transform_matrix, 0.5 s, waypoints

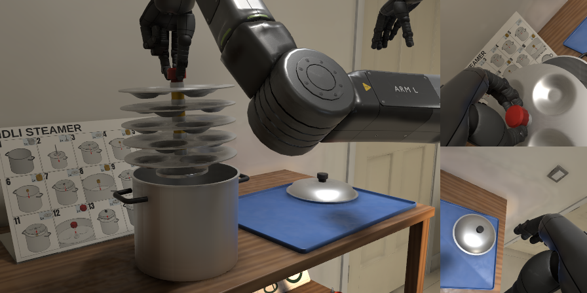R 435 41 459, 0 0 -100, 100 0 0, 96, tips 15 -12 123, 21 106 124, 4 106 125, -13 107 122, -28 104 102. L 270 624 394, -1 0 -100, -100 -9 1, 23, tips 14 -27 124, 24 -65 125, 6 -66 125, -10 -43 56, -22 -42 51. Base. Camera -459 803 403, 93 -33 -18, -33 -94 0
right matrix: 0.001 1.000 -0.002 0.435 1.000 -0.001 -0.002 0.041 -0.002 -0.002 -1.000 0.459; gripper: 0.096; thumb: 0.015 -0.012 0.123; index: 0.021 0.106 0.124; middle: 0.004 0.106 0.125; ring: -0.013 0.107 0.122; little: -0.028 0.104 0.102
left matrix: 0.086 -0.996 -0.006 0.270 -0.996 -0.086 -0.002 0.624 0.002 0.006 -1.000 0.394; gripper: 0.023; thumb: 0.014 -0.027 0.124; index: 0.024 -0.065 0.125; middle: 0.006 -0.066 0.125; ring: -0.010 -0.043 0.056; little: -0.022 -0.042 0.051
base: 0.000 0.000 0.000

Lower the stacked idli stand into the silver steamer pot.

right matrix: 0.002 1.000 -0.001 0.434 1.000 -0.002 -0.001 0.041 -0.001 -0.001 -1.000 0.460
left matrix: 0.078 -0.997 0.000 0.269 -0.997 -0.078 0.000 0.624 0.000 0.000 -1.000 0.397; gripper: 0.009; thumb: 0.018 -0.059 0.111; index: 0.022 -0.048 0.119; middle: 0.005 -0.050 0.118; little: -0.021 -0.041 0.052
base: 0.001 0.001 0.000
